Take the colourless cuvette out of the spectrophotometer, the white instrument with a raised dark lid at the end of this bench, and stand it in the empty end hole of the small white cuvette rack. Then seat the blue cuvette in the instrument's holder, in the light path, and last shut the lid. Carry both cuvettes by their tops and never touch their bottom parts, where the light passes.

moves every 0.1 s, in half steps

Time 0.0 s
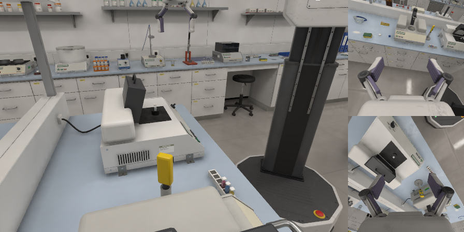C525 R499507433500600500593500462096e503427508 L674506309412540474467488594096e745422366

R501498503 L501498503
R503500503500502500500
R503504503499506497496
R504512500498514493500
R508522497497522490493
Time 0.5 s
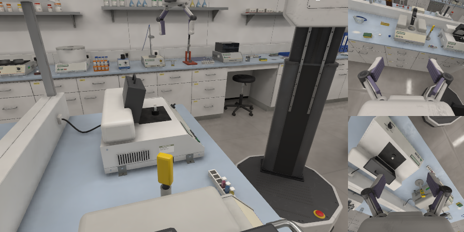C525 R500509433503600499590497456090e503428508 L674506309412540474467488594096e745422366

R510530491496532488500
R509538487494540483496
R506542479491550479500
R506544472489556479495
R503544469487560478500
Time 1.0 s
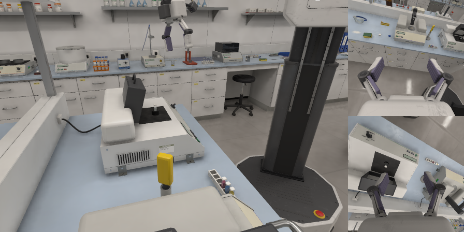C525 R501520427517598489563481425079e501430504 L674506309412540474467488594096e745421366

R502544467487562478495
R500544466487564478500
R497544464487564478496
R496542466485564477500
R493540469485562477495
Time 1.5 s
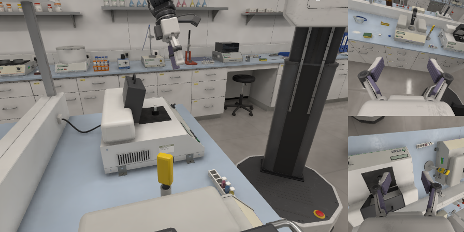C525 R501532418524591467510464407068e499434499 L674506309412540474467488594096e745421366

R492540471485564477500
R490540475486564480496
R489538479486564480500
R488536482486564482495
R487528489489554485500
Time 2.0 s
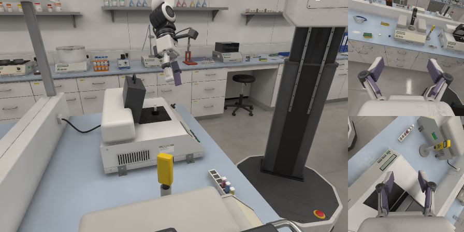C525 R497542412515583446454458422057e497439495 L674506309412540474467488594096e745421366

R493518495493538491500
R496510499494528493500
R497506501494524493500
R497506501494522493500
R496508505498522495496
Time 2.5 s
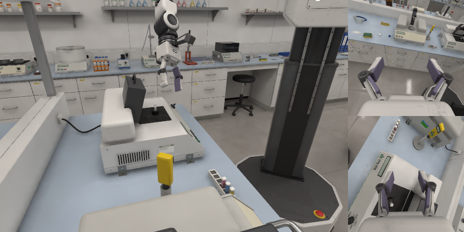C525 R495546410507579439434458438057e497442494 L674506309412540474467488594096e745422366

R495508507498524495500
R495504507498524495500
R496506505498524495500
R496504505498522495500
R496504505498522495500
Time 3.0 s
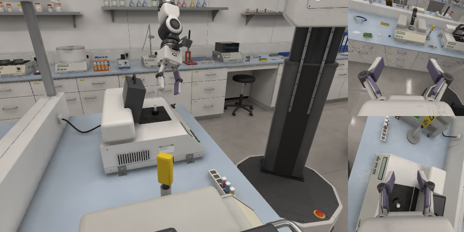C525 R494548411498578437421461454053e497443492 L674506309412540474467488594096e745421366

R493506508496530494496
R488510515495546490500
R485512522494560487494
R485512528496566488500
R486508531496566488496
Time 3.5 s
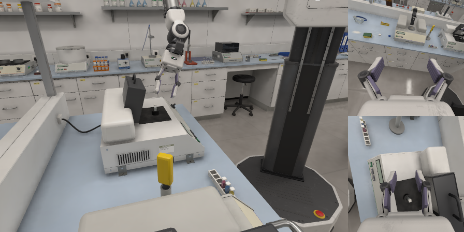C525 R490552415477577440405468496042e496444491 L674506309412540474467488594096e745421366

R486506535497566486500
R489506539497566486495
R491504541498566489500
R492502542498568489500
R492500542498566489500
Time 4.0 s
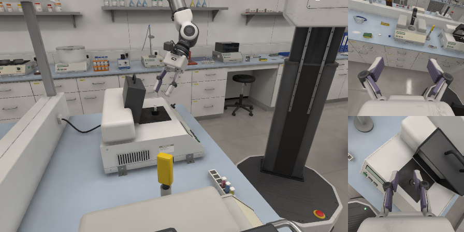C525 R487553425456579458416480551036e497443486 L674506309412540474467488594096e745421366

R491500539496566488500
R491502535494566487500
R490504531492564488497
R489506524490560488497
R488506515489552489500
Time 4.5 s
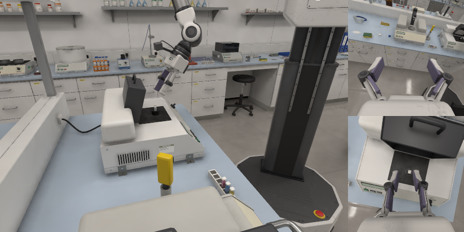C525 R485555432447582479454493588033e498440477 L674506309412540474467488594096e745421366

R490504509490542492500
R493504508492530493500
R493504506493520495500
R497502503497512497500
hold
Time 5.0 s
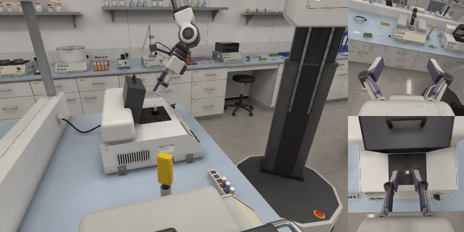C525 R483556433448584485473500596033e499439472 L674506309412540474467488594096e745421366

hold
hold
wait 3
R501496503
R500496504
hold
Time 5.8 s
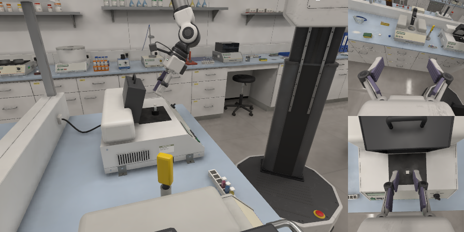C525 R483556433448584486473500596033e499439472 L674506309412540474467488594096e745421366

hold
hold
R499504502
R495512502
R489526502
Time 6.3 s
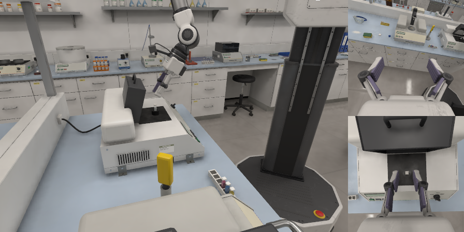C525 R482558434448584486473500596033e499440471 L674506309412540474467488594096e745421366

R484538502
R487542501
R491540501
R497530501
R500518500
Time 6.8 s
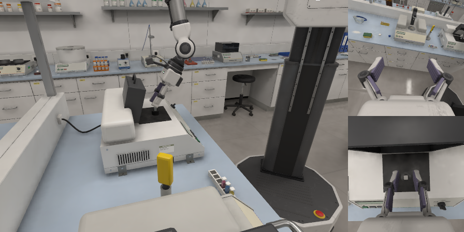C525 R479568433448584486473500596033e500446461 L674506309412540474467488594096e745421366

R502506501
hold
hold
R501498503498500499475
hold
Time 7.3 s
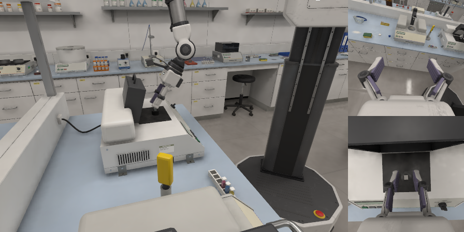C525 R479568433448584485473500596028e501446460 L674506309412540474467488594096e745421366

hold
hold
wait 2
R500498500499500502497
hold
hold
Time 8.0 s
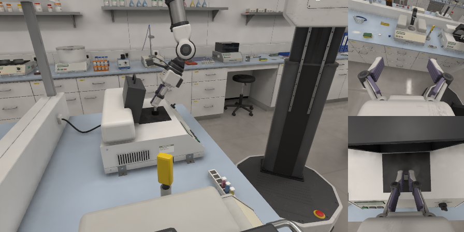C525 R479568433447584485473500596010e501447460 L674506309412540474467488594096e745421366

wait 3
R501498503500500500497
R501498503500500500497
R501498503500500500497
R501498503500500500497
R502498501500500500497
R502494501500500500497
R499482502500500500497
R500468500499496502497
R504454495501490503497
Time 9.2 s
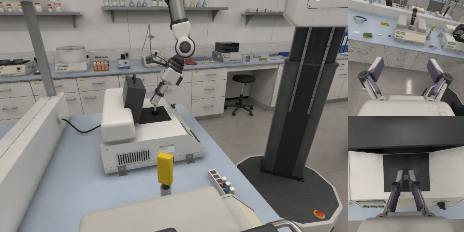C525 R479565433448584485472500596010e500445463 L674506309412540474467488594096e745421366

R511448487503482503500
R519454479504472501500
R523466474503464499500
R524478471501462496500
R524486471502462494497
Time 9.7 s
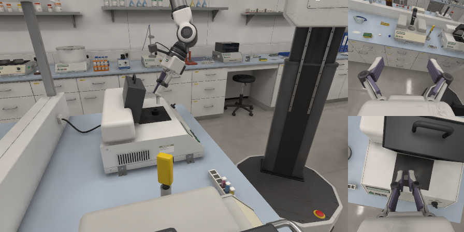C525 R484556428452584475450497586010e499439474 L674506309412540474467488594096e745421366

R526490471503460493497
R523490473501460492497
R521490474500462494497
R517490472502462494497
R517490472502462494497
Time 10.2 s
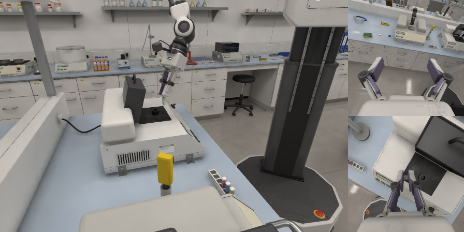C525 R489554420468587463424499565010e498437478 L674506309412540474467488594096e745421366

R515490472503460493497
R512490475503462493497
R512490475505462493497
R514490475503462493497
R517492472500462494500
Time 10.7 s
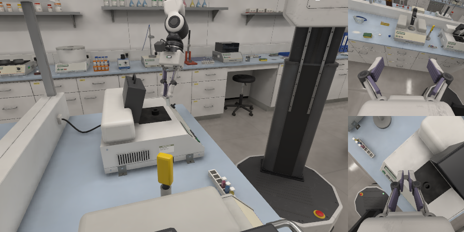C525 R492552413487590459407502536010e499435475 L674506309412540474467488594096e745421366

R520496471500462494497
R523500468500462494500
R528506461497462492500
R535514458494462493500
R539524453493466497500
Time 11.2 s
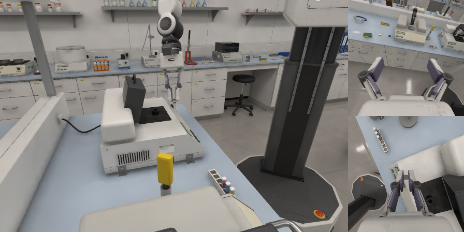C525 R499553403507590457400509503010e503434462 L674506309412540474467488593096e745421366

R546532447489470500500
R558544443489472502500
R568554440489474502500
R572562440488478504500
R574564441490480505500
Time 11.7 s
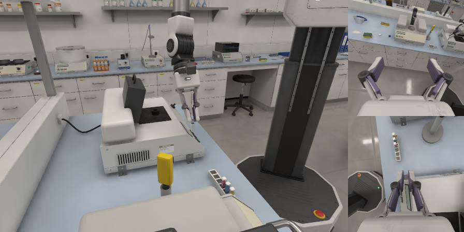C525 R513565388516586452403506478010e513443436 L674506309412540474467488593096e745421366

R570564441490486505500
R561564442492490505497
R544562457493494506497 L501498503
R528558472496496505497
R512544490499500502497
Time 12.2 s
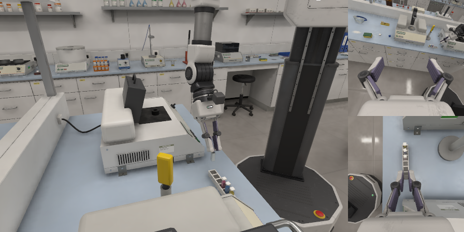C525 R526581374517584448405500469010e527459418 L675506309412540474467488593096e745421366

R504530501500500500500
R500514506500500500497
hold
R501500503500500500497
hold
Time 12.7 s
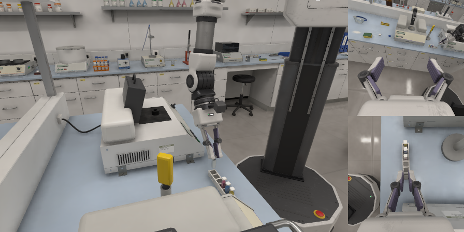C525 R527586374517584448405500469010e528463417 L675506309412540474467488594096e745421366

hold
hold
R502502501
R502504501
R502508501
R501510503
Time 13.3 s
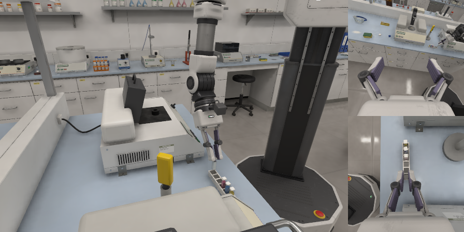C525 R527587374517584448405500469010e529464417 L675506309412540474467488594096e745421366

R501510503
R499510502
R499510502
R501512503
R501510503
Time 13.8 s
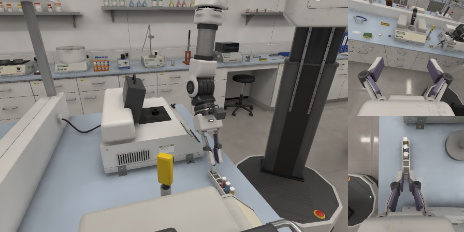C525 R527590374517584448405500469010e530468417 L675506309412540474467488594096e745421366

R501510503
R499510502
R499512502
R499510502
R501510503
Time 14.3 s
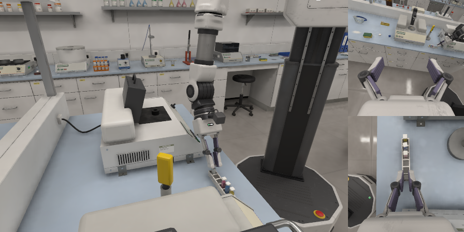C525 R527593374517584448405500469010e530471416 L675506309412540474467488594096e745421366

R501498503
hold
hold
hold
hold
hold
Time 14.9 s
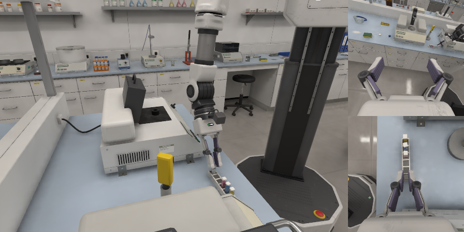C525 R527593374517584448405500469010e530471416 L675506309412540474467488594096e745421366

R501498503500500500524
hold
hold
hold
hold
R499494504
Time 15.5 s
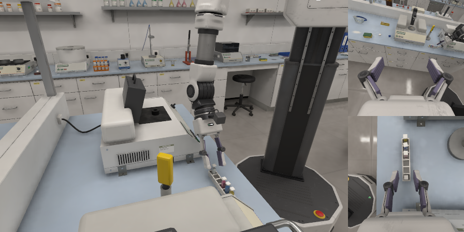C525 R527593374517584448405500469034e530471416 L675506309412540474467488594096e745421366

R500486504
R503472499
R504456489
R513458466
R521470440
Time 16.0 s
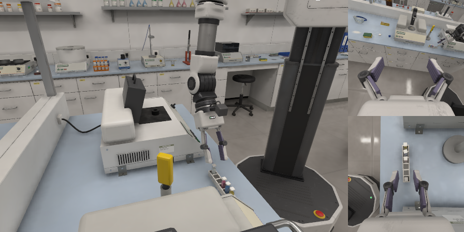C525 R528586371517584448405500469034e531464415 L674506309412540474467488594096e745421366

R525488428
R523502434
R517512457
R508514479
R501512498
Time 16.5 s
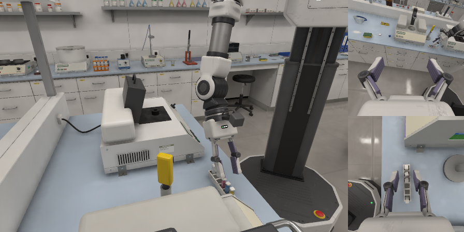C525 R533587357517584449405500469034e539467410 L675506309412540474467488594096e745421366

hold
hold
hold
R502504501500498500500
R501510498500492500500
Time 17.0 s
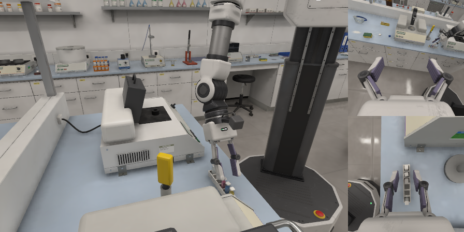C525 R533588357518584449405500468034e539469410 L675506309412540474467488594096e745421366

R501518496500482500500
R501524496498478499500
R501522498498480499500
R501514503500486500500
R500506504
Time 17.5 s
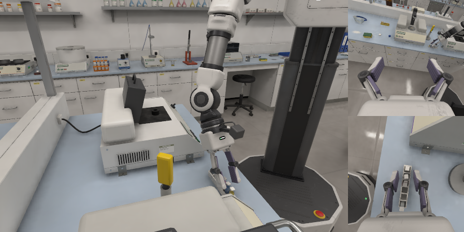C525 R533593355525584452411500454034e539477411 L674506309412540474467488594096e745421366

R501500503499498502500
hold
R501498503500500500473
hold
hold
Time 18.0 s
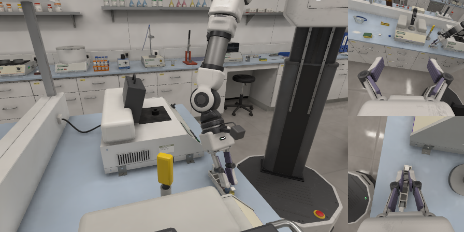C525 R533593355525584452412500453010e539477411 L675506309412540474467488594096e745421366

hold
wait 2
R500498504500500500497
hold
hold
R499498502
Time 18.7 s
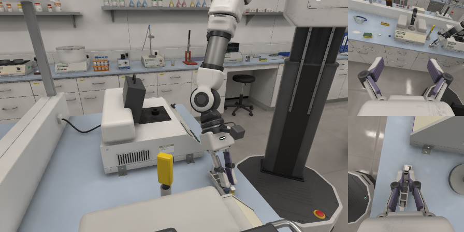C525 R533593356525584452412500453010e539477411 L675506309412540474467488594096e745421366

hold
hold
hold
hold
R501486503
R501474503498500499500
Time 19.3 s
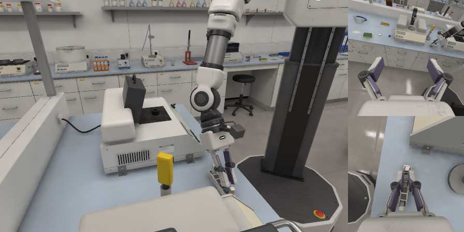C525 R533592355525584452411500454010e539476411 L675506309412540474467488594096e745421366

R499454504
R496442509499500497500
R484426526501504496500
R471422549507510494500
R453426567508516495500
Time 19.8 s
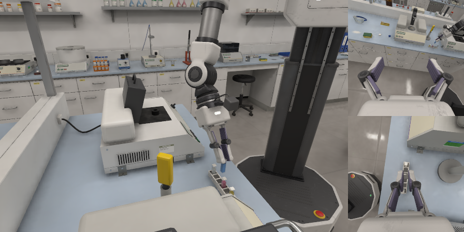C525 R528576361525584452409503458010e533460413 L675506309412540474467488594096e745421366

R442438578510518495500
R433444579512522496500
R427444577511526498500
R428444575513530499500
R430444576515532499500
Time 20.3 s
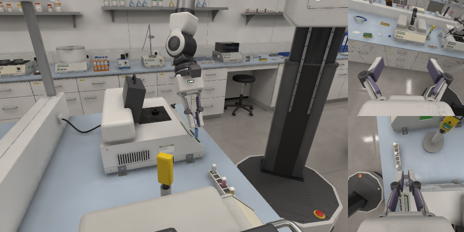C525 R511561380517588456402508479010e518442430 L674506309412540474467488594096e745422366

R435450574515534499500
R440456573512536502500
R451466567509538504500
R461476562509538505500
R468486556506538507500
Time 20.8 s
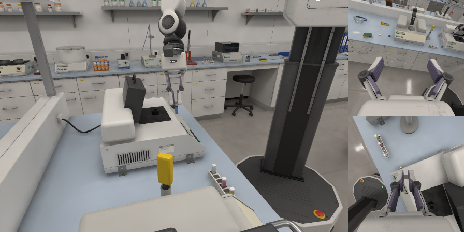C525 R498552397502592460401507511010e507432451 L674506309412540474467488594096e745422366

R471492553503538508500
R477500549501540509500
R482504547498540510500
R486506542495540509500
R488508543495540507500
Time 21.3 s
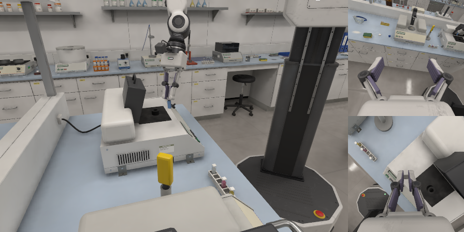C525 R493553408482591462410501544010e503432463 L674506309412540474467488594096e745422366

R489510541495538507500
R489508541495538507500
R489508541495538509500
R487506540495538509500
R482504540495540507500
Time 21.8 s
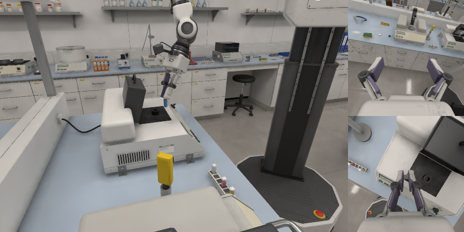C525 R490555418465587466429499571010e500436468 L674506309412540474467488594096e745422366

R480500540495540507500
R476500540495538507500
R473502541497538507500
R472508540497538507500
R472512540498538506500
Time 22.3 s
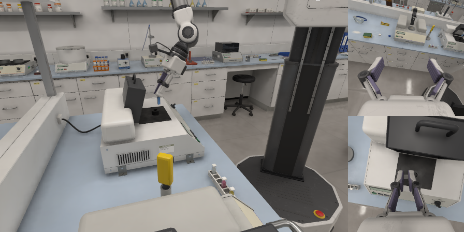C525 R483556428450584477457499590010e499438471 L674506309412540474467488594096e745422366

R477518538499534502500
R483522534498528499500
R491524522498516499500
R498522512
R501512503500502500500
